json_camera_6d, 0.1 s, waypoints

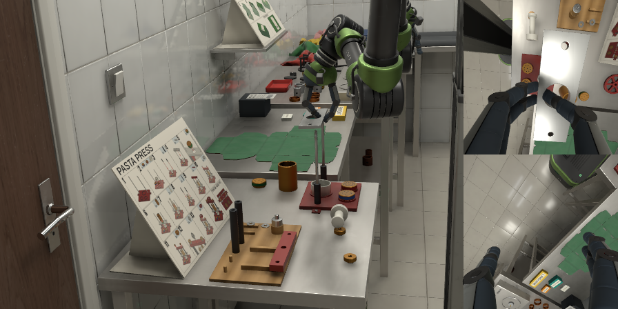R 573 -338 2175, 7 95 32, -86 22 -46, 126, tips 0 -75 146, 12 74 147, -12 74 147. L 249 -105 1789, 8 97 23, -97 2 25, 2, tips 0 9 143, 12 -10 146, -12 -10 146. Base. Camera 1522, -7 -95 -32
{"right": {"position": [0.573, -0.338, 2.175], "rotation": [0.504, 0.245, -0.828, -0.861, 0.215, -0.461], "gripper": 0.126, "thumb": [0.000, -0.075, 0.146], "index": [0.012, 0.074, 0.147], "middle": [-0.012, 0.074, 0.147]}, "left": {"position": [0.249, -0.105, 1.789], "rotation": [-0.241, 0.246, -0.939, -0.967, 0.021, 0.253], "gripper": 0.002, "thumb": [0.000, 0.009, 0.143], "index": [0.012, -0.010, 0.146], "middle": [-0.012, -0.010, 0.146]}, "base": [0.000, 0.000, 0.000]}

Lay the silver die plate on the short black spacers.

{"right": {"position": [0.574, -0.338, 2.174], "rotation": [0.504, 0.245, -0.828, -0.861, 0.215, -0.461], "gripper": 0.126, "thumb": [0.000, -0.075, 0.146], "index": [0.012, 0.074, 0.147], "middle": [-0.012, 0.074, 0.147]}, "left": {"position": [0.267, -0.106, 1.816], "rotation": [-0.255, 0.258, -0.932, -0.965, -0.004, 0.263], "gripper": 0.000, "thumb": [0.000, -0.026, 0.117], "index": [0.012, 0.023, 0.126], "middle": [-0.012, 0.023, 0.126]}, "base": [0.000, 0.000, 0.000]}
